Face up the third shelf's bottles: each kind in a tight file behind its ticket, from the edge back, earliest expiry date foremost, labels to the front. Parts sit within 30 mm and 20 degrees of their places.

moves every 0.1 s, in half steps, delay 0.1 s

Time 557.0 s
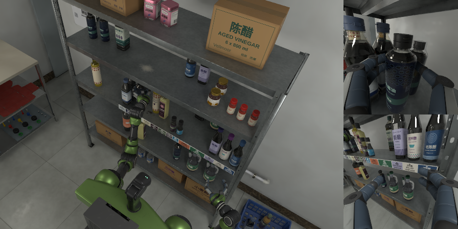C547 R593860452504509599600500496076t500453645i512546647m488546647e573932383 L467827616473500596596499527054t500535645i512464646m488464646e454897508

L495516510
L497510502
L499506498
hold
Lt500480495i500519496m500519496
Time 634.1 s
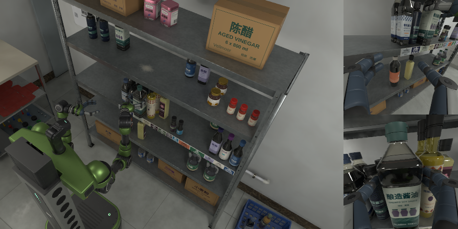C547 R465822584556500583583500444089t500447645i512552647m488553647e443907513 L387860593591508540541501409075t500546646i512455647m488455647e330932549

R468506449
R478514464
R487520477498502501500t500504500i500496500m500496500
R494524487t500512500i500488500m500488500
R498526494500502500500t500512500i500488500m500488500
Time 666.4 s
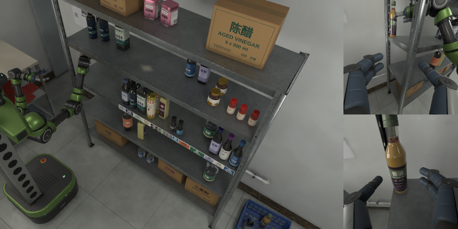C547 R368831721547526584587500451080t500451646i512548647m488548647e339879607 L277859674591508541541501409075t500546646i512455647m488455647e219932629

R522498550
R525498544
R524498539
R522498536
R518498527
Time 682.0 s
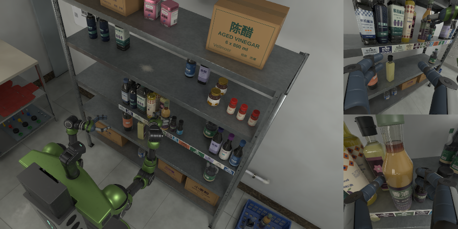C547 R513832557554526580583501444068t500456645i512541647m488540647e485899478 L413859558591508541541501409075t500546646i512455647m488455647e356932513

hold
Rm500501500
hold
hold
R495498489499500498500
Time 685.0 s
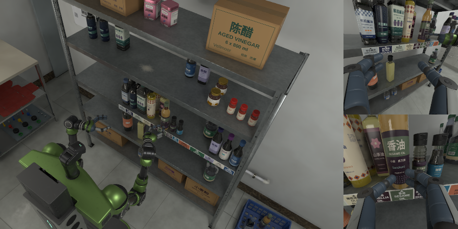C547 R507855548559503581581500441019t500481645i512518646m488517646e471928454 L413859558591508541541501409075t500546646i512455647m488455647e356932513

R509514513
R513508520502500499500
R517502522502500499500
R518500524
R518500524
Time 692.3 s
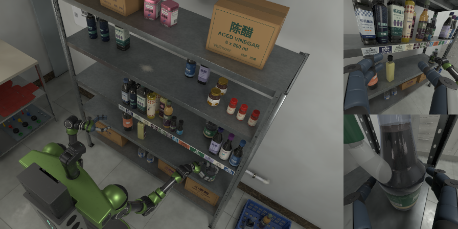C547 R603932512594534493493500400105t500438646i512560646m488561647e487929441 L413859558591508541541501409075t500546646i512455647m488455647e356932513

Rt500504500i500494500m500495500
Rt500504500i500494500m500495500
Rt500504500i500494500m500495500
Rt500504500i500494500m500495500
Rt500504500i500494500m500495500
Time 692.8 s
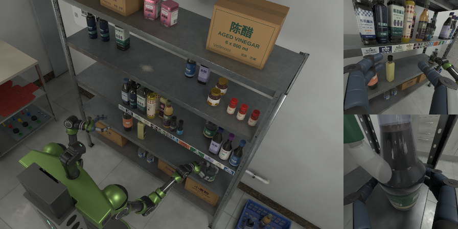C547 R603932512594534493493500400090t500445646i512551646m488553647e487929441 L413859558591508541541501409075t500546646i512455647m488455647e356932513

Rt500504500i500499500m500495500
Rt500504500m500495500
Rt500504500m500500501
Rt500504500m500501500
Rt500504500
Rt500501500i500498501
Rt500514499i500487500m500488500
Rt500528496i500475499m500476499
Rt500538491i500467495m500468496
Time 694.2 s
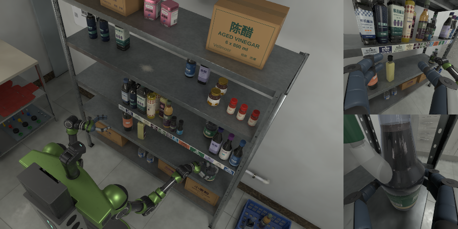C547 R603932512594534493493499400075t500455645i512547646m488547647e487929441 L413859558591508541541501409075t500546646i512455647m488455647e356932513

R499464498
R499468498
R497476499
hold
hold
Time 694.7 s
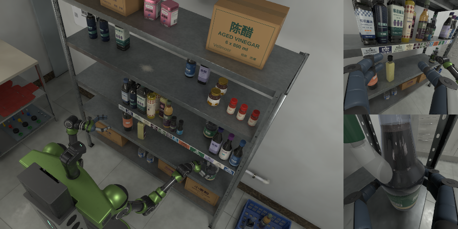C547 R603928512594535493493500400075t500455645i512547646m488547647e487929441 L413859558591508541541501409075t500546646i512455647m488455647e356932514

hold
hold
hold
hold
R498490497
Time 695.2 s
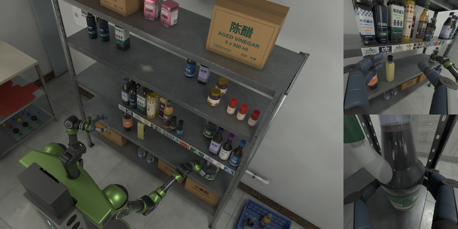C547 R603927512594534493493500400075t500455645i512547646m488547647e488929441 L413859558591508541541501409075t500546646i512455647m488455647e356932513

hold
hold
hold
R497494499
hold
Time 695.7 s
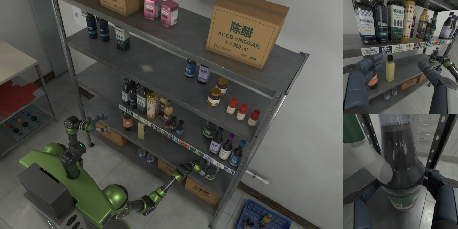C547 R603927512594534493493500400075t500455645i512547646m488547647e488929441 L413859558591508541541501409075t500546646i512455647m488455647e356932513

R496494501
R488492501
R477492501
R455494501
R437494503
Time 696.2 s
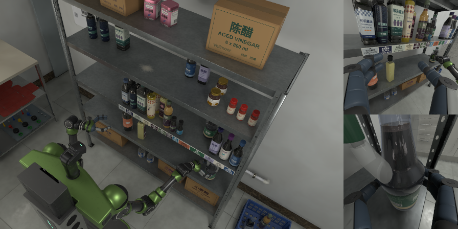C547 R602927512594534493493500400075t500455645i512547646m488547647e487929441 L413859558591508541541501409075t500546646i512455647m488455647e356932513

R421496504
R410492505
R395494505
R385494507
R373494508
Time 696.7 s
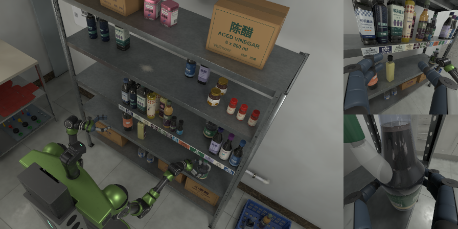C547 R586927513594534494493500400075t500455645i512547646m488547647e477934438 L413859558591508541541501409075t500546646i512455647m488455647e356932513

R367496509
R364496509
R364496509
R364494509
R366490508
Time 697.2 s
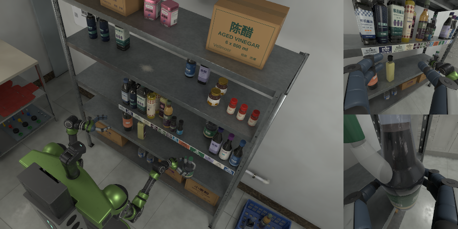C547 R555927515594534494493500400075t500455645i512547646m488547647e462940431 L413859558591508541541501409075t500546646i512455647m488455647e356932513

R382476506502500499500
R404454504
R439420502500496500500
R467392501500496500500
R487372499500494500500
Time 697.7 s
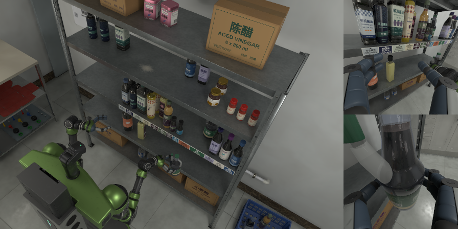C547 R534918517594534495495500400075t500455645i512547646m488547647e457941431 L413859558591508541541501409075t500546646i512455647m488455647e356932513

R496362501500494500500
R497360499500492500500
R499358498499492498500
R499360498499492498500
R501360497500492500500
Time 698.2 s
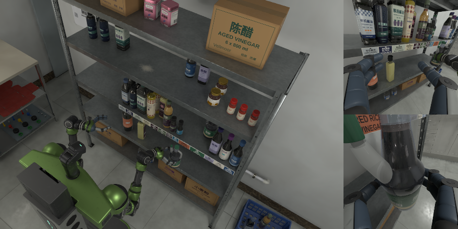C547 R533890517594534500500500400075t500455645i512547646m488547647e463934447 L413860558591508541541501409075t500546646i512455647m488455647e356932513

R498360497502492499500
R498358497502494499500
R498358497502494499500
R498360497500494500500
R498364497500492500500
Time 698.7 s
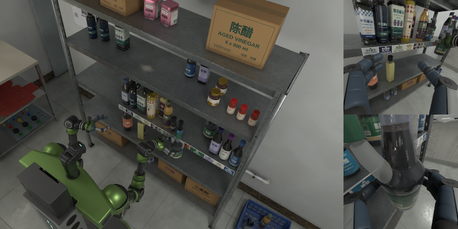C547 R533864517594534504504500400075t500455645i512547646m488547647e469923462 L413860558591508541541501409075t500546646i512455647m488455647e356932513

R498374497500492500500
R499398498
R499426498
R499458498499498498500
hold
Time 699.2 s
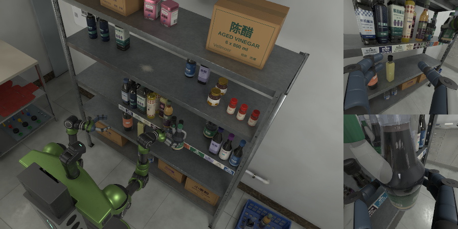C547 R533840518593534508509500400075t500455645i512547646m488547647e476904479 L413860558591508541541501409075t500546646i512455647m488455647e356932513

hold
R499494496502500499500
hold
hold
R506496498
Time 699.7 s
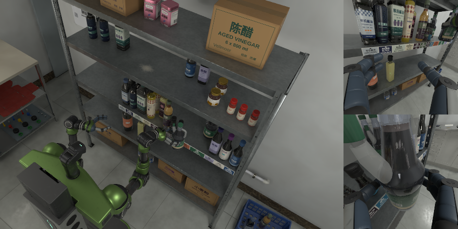C547 R533838517594534509509500400075t500455645i512547646m488547647e477904479 L413860558591508541541501409075t500546646i512455647m488455647e356932513

R517496503
R534496508
R552496513
R566496516
R573496519
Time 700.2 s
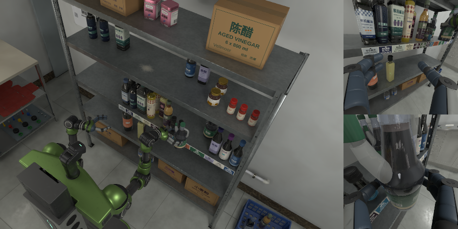C547 R538839519594534509509500400075t500455645i512547646m488547647e480903478 L413860558591508541541501409075t500546646i512455647m488455647e356932513

R575494520
R575494520
R574494518
R572494517
R569494514
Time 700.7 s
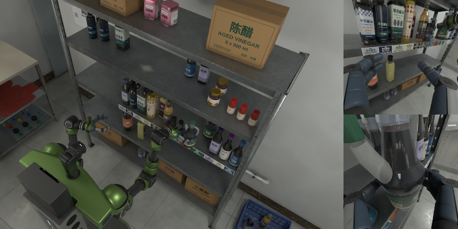C547 R555839524594534509509500400075t500455645i512547646m488547647e489900475 L413860558591508541541501409075t500546646i512455647m488455647e356932513

R564494510
R559494506
R557496503
R553498503
R549504501
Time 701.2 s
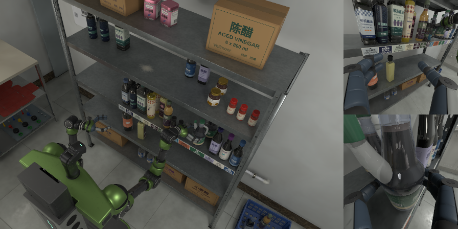C547 R569839527594534509509500400075t500455645i512547646m488547647e496897473 L413859558591508541541501409075t500546646i512455647m488455647e356932513

R539510501
R528516498
R516516499
R508512497
R502506496
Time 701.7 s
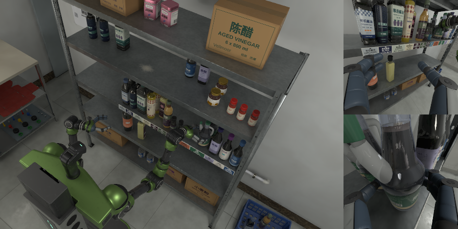C547 R578842527594534509509500400075t500455645i512547646m488547647e500897470 L413859558591508541541501409075t500546646i512455647m488455647e356932513

R498502497
hold
R499502498t500529495i500475496m500476497
Rt500510500i500491500m500492500
Rt500499500i500501500m500501500
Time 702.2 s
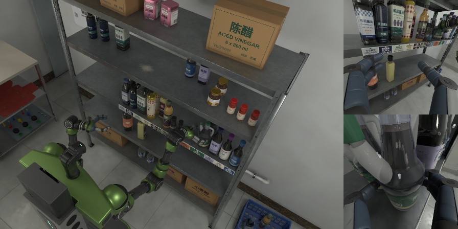C547 R578844527594534509509501400075t500455645i512547646m488547647e500898469 L413859558591508541541501409075t500546646i512455647m488455647e356932513

Rt500498500i500502500m500502500
R501500497501500502500t500499500i500504500m500503500
Rt500498500i500504500m500504500
Rt500488500i500512500m500513500
Rt500484500
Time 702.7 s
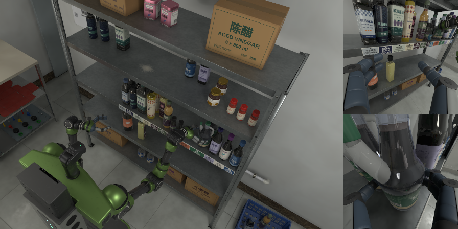C547 R578844527594534509509501400084t500450645i512551646m488551647e500898469 L413860558591508541541501409075t500546646i512455647m488455647e356932513

Rt500487500i500507500m500507500
Rt500496500
Rt500501500
Rt500503500
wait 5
R498500497
hold
hold
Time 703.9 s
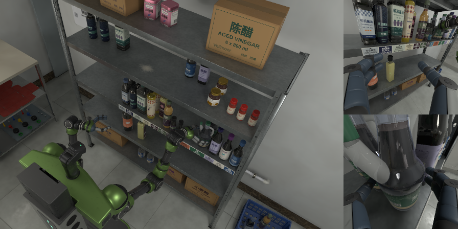C547 R578844527594534509509501400105t500439645i512560647m488561647e500898469 L413859558591508541541501409075t500546646i512455647m488455647e356932513

R501500497
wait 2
R491498497 L502510503500496500500t500508500i500491500m500491500
R478498496 L505524511498490501500t500515500i500485500m500485500
R455498494 L512550521499478503500
R440496492 L517570532498468504500
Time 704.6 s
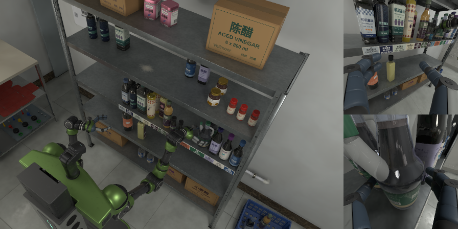C547 R577844527593534509510501400105t500439645i512560647m488561647e499899469 L413861559590508543543500410088t500553646i512448647m488449647e356933512

R426496489 L522590541498462504500
R420498488 L524600547496458505500
R417498483 L525606548496456505500
R417498480 L526606550496454505500
R418498478 L526606550496454505500
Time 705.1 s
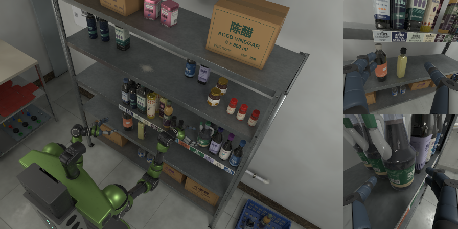C547 R560844525594534509510501400105t500439645i512560647m488561647e490904472 L418882570573512567568500426104t500561646i512440647m488441647e360942488

R418498475498500501500 L528606549496454505500
R419498472 L528606549493454504500
R419498472 L527606552495454503500
R421498475 L527604552494454502500
R427498477 L528602553494456502500
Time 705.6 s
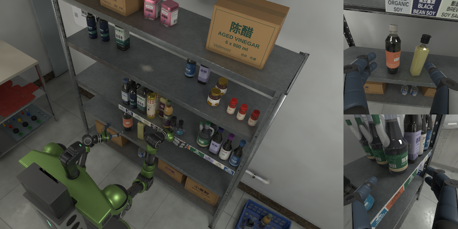C547 R545844520593534510510500401105t500439645i512560647m488561647e483907474 L423902580549517585587500450104t500561646i512440647m488441647e359944475

R442500481 L529592555494462502500
R458500484 L530576557497468502500
R477500491 L526550550498478501500
L520528537497486499500
L512510521
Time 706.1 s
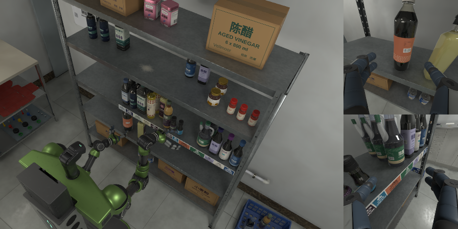C547 R533844517593534509510500400105t500439645i512560647m488561647e476908475 L428921592524520595597501475104t500561646i512440647m488441647e361944474

L507502510
hold
hold
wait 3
L497498499
L498498501
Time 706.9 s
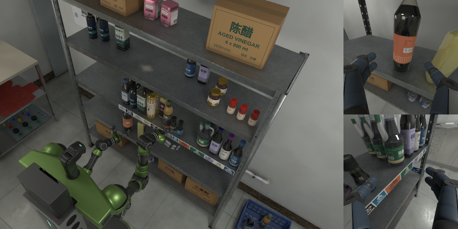C547 R533844517593535509510500400105t500439645i512560647m488561647e475908475 L430923595522521595597500478104t500561646i512440647m488441647e362944476

hold
hold
hold
L503498508
L508498519
L517498537
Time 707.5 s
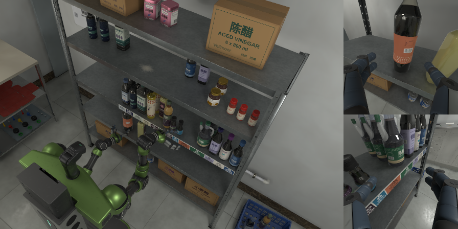C547 R533844517593535509510500400105t500439645i512560647m488561647e475908475 L430923596522521595597500478104t500561646i512440647m488441647e362944476

L524498551503502501500
L528500561
L525498563
L522498558
L517498551
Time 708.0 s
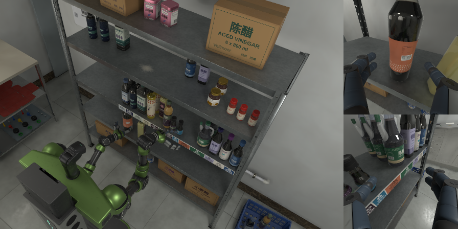C547 R533844517593535509510500400105t500439645i512560647m488561647e475908475 L434923607523520595597500477104t500561646i512440647m488441647e367942486

L514498546
L511498546
L510498544
L509498542
L507498532
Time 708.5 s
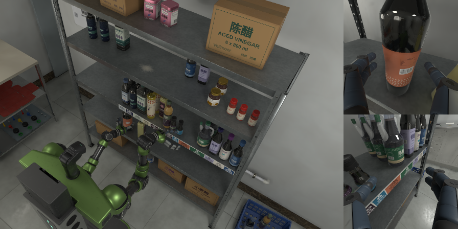C547 R533844517593535509510500400105t500439645i512560647m488561647e475908475 L438923617523520595597500477104t500561646i512440647m488441647e371939495

L504498521
L502496511
hold
hold
Lt500497500i500504500m500504500
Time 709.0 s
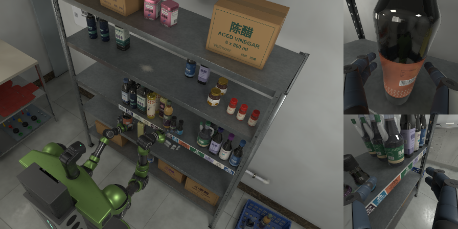C547 R533844517593535509510500400105t500439645i512560647m488561647e475908475 L439923622523520595597500477104t500561646i512440647m488441647e373937499

Lt500496500i500505500m500505500
Lt500496500m500505500
Lt500496500i500505500m500505500
Lt500496500i500505500m500505500
Lt500496500i500505500m500505500
Lt500496500i500505500m500505500
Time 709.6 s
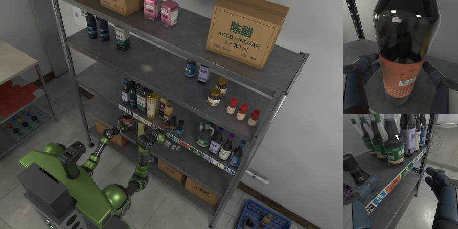C547 R533844517593535509510500400105t500439645i512560647m488561647e475908475 L439923622523520595597500477089t500555646i512448647m488449646e373937499

Lt500496500i500505500m500505500
Lt500496500i500505500m500505500
Lt500496500i500505500m500505500
Lt500496500i500505500m500505500
Lt500495500i500505500m500505500
Li500505500m500505500
Lt500495500i500499500m500500501
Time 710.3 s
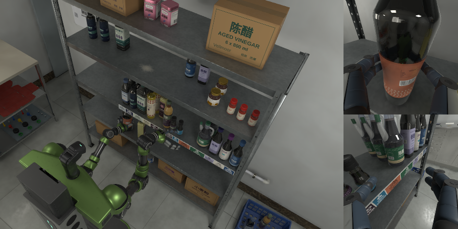C547 R533844517593535509510500400105t500439645i512560647m488561647e475908475 L438923622523520595597500477074t500547646i512456647m488457646e373937499

Lt500494500i500505500m500505500
Lt500478497i500517498m500517498
Lt500464491i500530495m500529494
Lt500461488i500533493m500532492
Lt500460488i500534492m500534492
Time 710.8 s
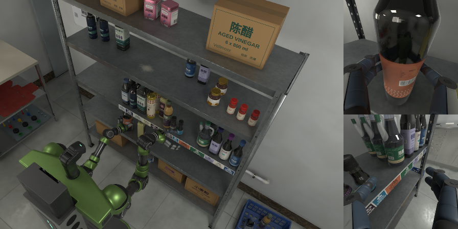C547 R533844517593535509510500400105t500439645i512560647m488561647e475908475 L439923622523520595597500477068t500543645i512457646m488458647e373937499

L499494498i500534492m500534492
L499488498i500534492
L499480498
L499470498
L499464498
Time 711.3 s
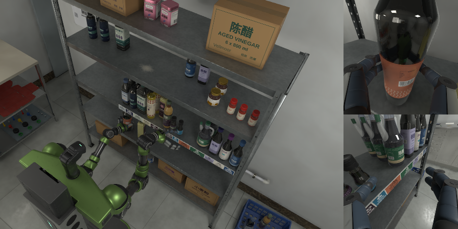C547 R533844517593535509510500400105t500439645i512560647m488561647e475908475 L439923622523521595597500477065t500541644i512459646m488460646e373937499

L501466497
L499474496
hold
hold
hold
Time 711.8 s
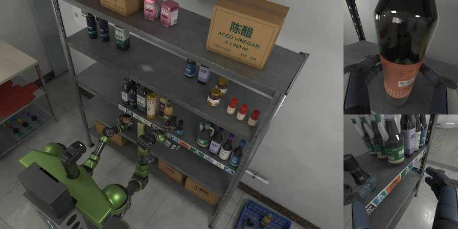C547 R533844517593535509510500400105t500439645i512560647m488561647e475908476 L439918622523521595597500477065t500541644i512459646m488460646e373937500

hold
hold
hold
L502492496
hold
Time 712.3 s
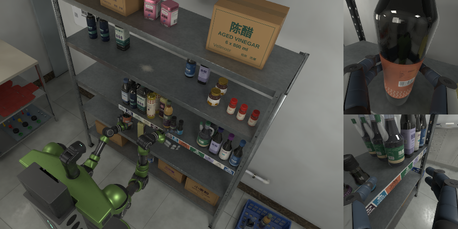C547 R533844517593535509510500400105t500439645i512560647m488561647e475908476 L439918622523521595597500477065t500541644i512459646m488460646e373937500

hold
L499492496
hold
hold
R495492496501496497500m500499500 L497492488
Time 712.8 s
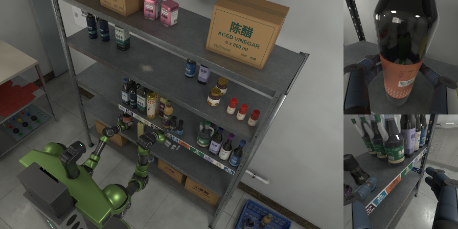C547 R533844517593535509510500400105t500439645i512560647m488561647e475908475 L439918622523521595597500477065t500541644i512459646m488460646e373937500

R490486499499488496500 L493492476
R481476501501476494500 L489492454
R475466502502468492500 L484494436
R468460502503460491500 L479494418
R464456504503456491500 L471494406
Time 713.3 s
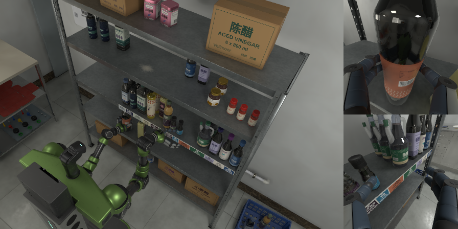C547 R530841518593532519521500402104t500439645i512560647m488560647e476908476 L437918616523521595597500477065t500541644i512459646m488460646e371939496

R464454504505452489500 L464490395
R464452504505452489500 L460486390502504499500
R464454500505452489500 L469470391502512499500
R459454496506454491500 L486452399500520500500
R453454488506454491500 L509426412500532500500
